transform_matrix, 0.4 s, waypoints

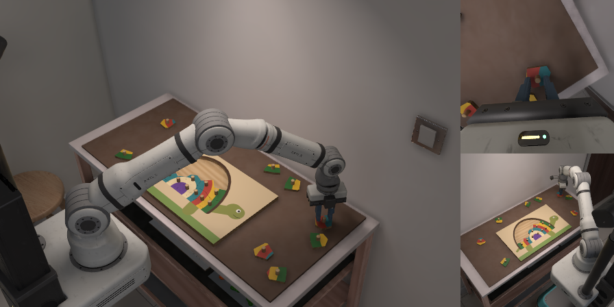R 643 -358 843, 0 -1 -100, 80 -60 0, 26. Base. Camera -346 -1012 2068, 52 57 -64, 72 -70 -3
matrix: 0.600 0.800 -0.002 0.643 0.800 -0.600 -0.008 -0.358 -0.008 0.003 -1.000 0.843; gripper: 0.026
base: 0.000 0.000 0.000

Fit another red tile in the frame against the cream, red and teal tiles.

matrix: 0.600 0.800 -0.002 0.643 0.800 -0.600 -0.008 -0.357 -0.008 0.004 -1.000 0.835; gripper: 0.002
